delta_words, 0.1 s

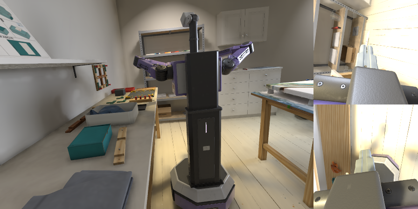R 412 188 1664, -37 89 28, 93 32 20, 0. L 217 170 1771, 51 53 68, -1 79 -62, 0. Base. Camera 363, -2 25 97, 100 9 0

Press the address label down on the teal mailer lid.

R right 1 up 1 near 1 tipaway 0 open 1 L right 1 up 1 near 2 tipaway 0 close 1 B442497564
